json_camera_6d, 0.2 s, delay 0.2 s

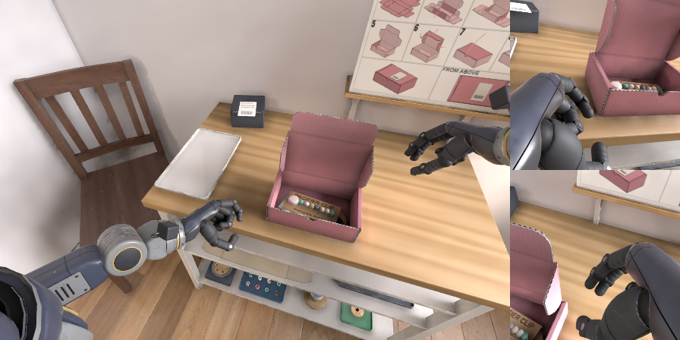R 319 -17 489, -47 49 73, 31 -69 66, 31, tips 15 24 125, 24 70 125, 7 70 126, -10 40 66, -21 39 60. L -32 135 557, 80 47 38, -20 80 -57, 18, tips 17 -24 106, 17 -70 108, 6 -43 74, -10 -40 66, -22 -39 59. Base. Head 12 46. Camera 1336, 0 -69 -72
{"right": {"position": [0.319, -0.017, 0.489], "rotation": [-0.826, -0.535, -0.175, 0.306, -0.687, 0.659], "gripper": 0.031, "thumb": [0.015, 0.024, 0.125], "index": [0.024, 0.070, 0.125], "middle": [0.007, 0.070, 0.126], "ring": [-0.010, 0.040, 0.066], "little": [-0.021, 0.039, 0.060]}, "left": {"position": [-0.032, 0.135, 0.557], "rotation": [0.571, -0.375, -0.730, -0.197, 0.801, -0.566], "gripper": 0.018, "thumb": [0.017, -0.024, 0.106], "index": [0.017, -0.070, 0.108], "middle": [0.006, -0.043, 0.074], "ring": [-0.010, -0.040, 0.066], "little": [-0.022, -0.039, 0.059]}, "base": [0.000, 0.000, 0.000], "head": [0.208, 0.803]}

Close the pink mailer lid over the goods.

{"right": {"position": [0.319, -0.017, 0.489], "rotation": [-0.826, -0.536, -0.176, 0.306, -0.687, 0.659], "gripper": 0.032, "thumb": [0.015, 0.023, 0.125], "index": [0.024, 0.070, 0.125], "middle": [0.007, 0.070, 0.126], "ring": [-0.010, 0.040, 0.066], "little": [-0.022, 0.039, 0.060]}, "left": {"position": [-0.032, 0.136, 0.557], "rotation": [0.571, -0.375, -0.730, -0.197, 0.801, -0.566], "gripper": 0.041, "thumb": [0.019, -0.006, 0.123], "index": [0.018, -0.092, 0.125], "middle": [0.004, -0.053, 0.106], "ring": [-0.010, -0.040, 0.066], "little": [-0.021, -0.039, 0.059]}, "base": [0.000, 0.000, 0.000], "head": [0.207, 0.803]}
